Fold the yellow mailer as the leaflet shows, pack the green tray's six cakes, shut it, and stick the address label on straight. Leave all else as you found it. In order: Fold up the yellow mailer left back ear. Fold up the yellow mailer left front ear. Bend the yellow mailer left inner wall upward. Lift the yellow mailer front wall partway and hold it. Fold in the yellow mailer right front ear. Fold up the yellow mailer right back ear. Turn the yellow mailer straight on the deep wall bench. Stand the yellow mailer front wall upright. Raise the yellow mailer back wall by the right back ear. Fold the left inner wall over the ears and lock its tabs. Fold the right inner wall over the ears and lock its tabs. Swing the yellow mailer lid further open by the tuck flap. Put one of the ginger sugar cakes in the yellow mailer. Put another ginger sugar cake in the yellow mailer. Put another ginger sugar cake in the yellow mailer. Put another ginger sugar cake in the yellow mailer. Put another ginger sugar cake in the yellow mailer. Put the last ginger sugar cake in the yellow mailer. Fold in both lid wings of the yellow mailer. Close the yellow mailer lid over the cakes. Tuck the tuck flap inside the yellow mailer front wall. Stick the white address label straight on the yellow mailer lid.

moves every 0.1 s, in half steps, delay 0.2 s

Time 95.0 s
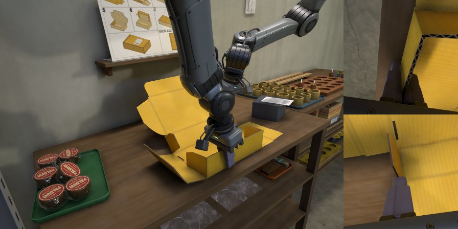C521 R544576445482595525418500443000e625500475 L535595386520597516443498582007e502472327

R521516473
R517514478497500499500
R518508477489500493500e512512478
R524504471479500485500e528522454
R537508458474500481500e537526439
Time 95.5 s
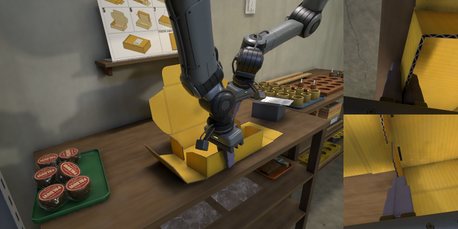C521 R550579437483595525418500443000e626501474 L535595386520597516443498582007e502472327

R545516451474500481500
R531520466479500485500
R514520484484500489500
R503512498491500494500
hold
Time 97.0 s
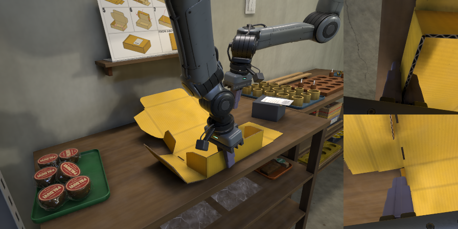C521 R550569440490598515418500443000e634506460 L535595386520597516443498582007e502472327

R458556550511500507500
R487550517506500506500
R512524485
R524506466
R525498465
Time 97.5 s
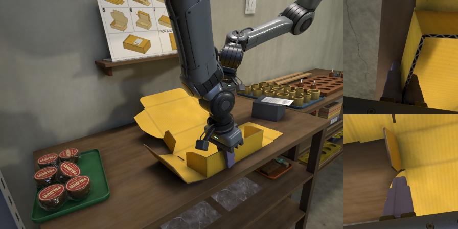C521 R539576453483595526418500443000e621498478 L535595386520597516443498582007e502472327

R528498461
R528502461
R526508462
R524514466
R521516470
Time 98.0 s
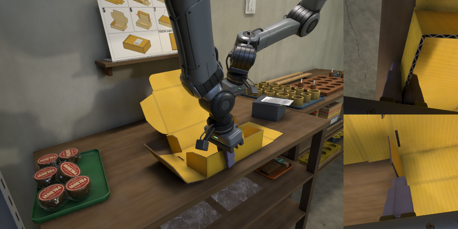C521 R546577442482595525418500443000e625500476 L535595386520597516443498582007e502472327

R520516476498500497500
R520512476486500490500e514514473
R522510472472500482500e526524448
R528512469468500480500
R534518464474500481500
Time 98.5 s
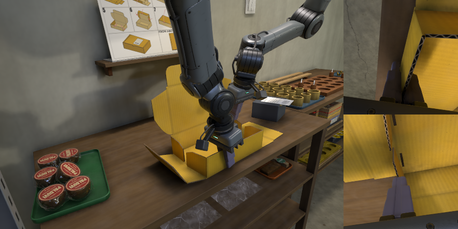C521 R551580435485597521418500443000e627502472 L535595386520597516443498582007e502472327

R530520469482500486500
R521516477487500491500
R513514487
hold
R503508501
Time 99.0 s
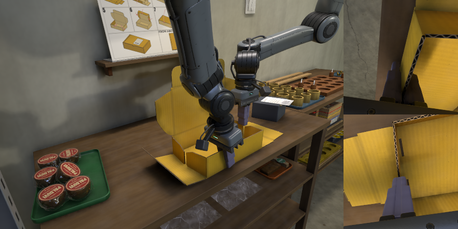C521 R558583427500600500418500443000e633506459 L535595386520597516443498582007e502472327

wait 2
L501510497
L501502497503500501523
hold
L502500496
hold
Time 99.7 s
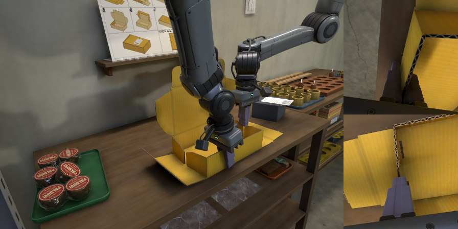C521 R558584427500600500418500443000e633506459 L535595386520597517443497582007e502472326

hold
hold
hold
hold
L500494500
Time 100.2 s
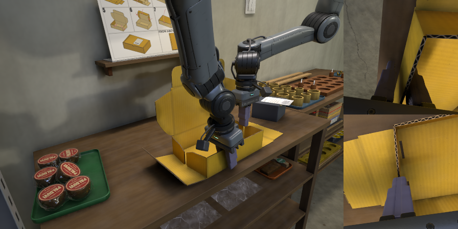C521 R559584427500600500418500443000e633506459 L535595385520597517443497582028e502471326

L501462497
L501426497497500499500
L499408498496500498500e477450479
L492410498495496496500
L452432480493474497500
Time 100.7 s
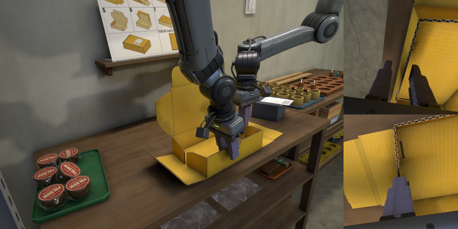C521 R559584427500600500418500443000e633506459 L535586385520597517443498582030e500467322

L408456463492450498500
L386468453493438500500
L385472456493436500500
L395482460496436490500
L399494467503436482470
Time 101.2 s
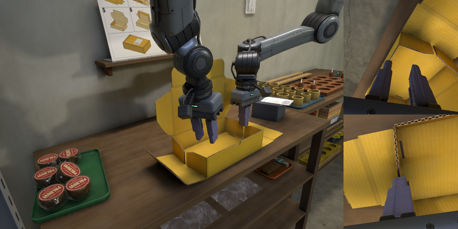C521 R558584427500600500418500443000e633506459 L515568377515597518417503555030e498452310

L401500470506438480500
L401504474506438480500
L405512480508438479500
L413524489510438478500e495516518
L431550510510438475500
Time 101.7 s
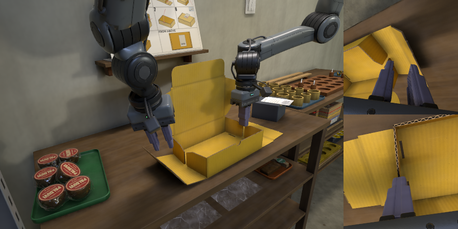C521 R558584427500600500418500443000e633506459 L490567369517594529402517505025e501446303

L453578534510444475500
L494602539507464484500
L524602535503486493500
L526566519
L510524505
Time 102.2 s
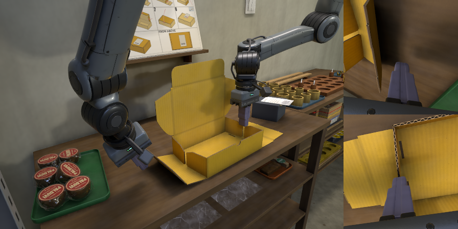C521 R558584427500600500418500443000e633506459 L475586374518587546418539459000e500461315

L499502498499500503500
L502500499
hold
hold
hold
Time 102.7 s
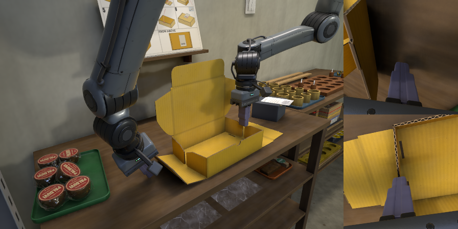C521 R558584427500600500418500443000e633506459 L477592375518587547418539459000e502467319

hold
L500502500
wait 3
L521500511
L538500523
L543496527
